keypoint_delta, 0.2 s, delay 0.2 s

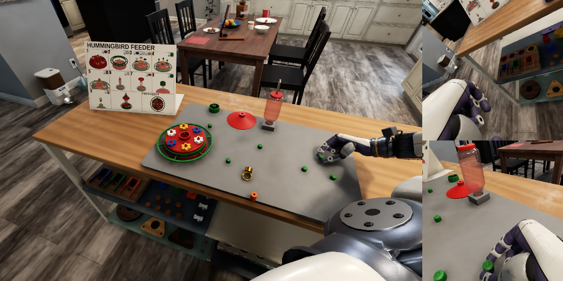R 388 511 456, -69 71 -12, -18 0 98, 4, tips 15 32 124, 16 60 126, 7 44 65, -10 42 58, -22 41 52. L -503 471 69, -1 100 9, 14 9 -99, 23, tips 17 -20 106, 16 -73 108, 6 -44 74, -10 -40 66, -21 -39 59. Base. Head -33 44. Camera 547, 0 69 72, 100 0 0

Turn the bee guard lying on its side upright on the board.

R500500500498500503499500495t501506498i501494498m500501501r500500501l501500501 L500500499500501497499500505t500500500i500500500m500500500l500500500 B500500500
